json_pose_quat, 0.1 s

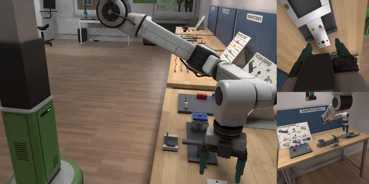R 712 -349 97, 0 0 -100, -98 18 0, 80. Base. Camera 583 -906 528, -16 92 -36, 98 18 2
{"arm": {"position": [0.712, -0.349, 0.097], "rotation": [0.000, 0.640, -0.768, -0.003], "gripper": 0.080}, "base": [0.000, 0.000, 0.000]}

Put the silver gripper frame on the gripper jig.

{"arm": {"position": [0.717, -0.385, 0.090], "rotation": [0.000, 0.698, -0.716, 0.001]}}
